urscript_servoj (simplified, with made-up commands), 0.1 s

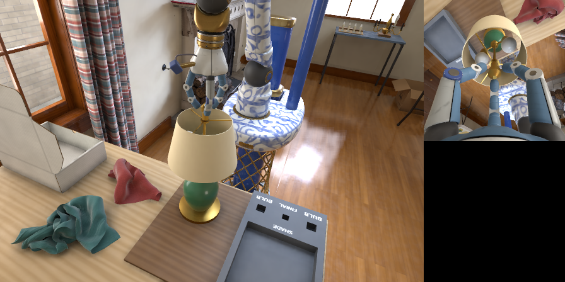R joints 21 14 22 87 -5 79 149, 499 -27 398, 1 0 -100, -85 -53 0, 33, tips 0 -24 146, 21 13 146, -21 12 146. Torso joints 554. Base. Camera 1039 202 704, -76 -29 -58, -40 91 7
servoj([0.3686, 0.2499, 0.3810, 1.5177, -0.0957, 1.3865, 2.6044])
rq_move(196)
set_thumb([0.000, -0.024, 0.146])
set_index([0.021, 0.013, 0.146])
set_middle([-0.021, 0.012, 0.146])
set_torso([0.554])
set_base([0.000, 0.000, 0.0000])

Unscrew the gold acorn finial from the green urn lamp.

servoj([0.3666, 0.2502, 0.3791, 1.5178, -0.0956, 1.3860, 2.6220])
set_thumb([0.000, -0.025, 0.146])
set_middle([-0.021, 0.013, 0.146])
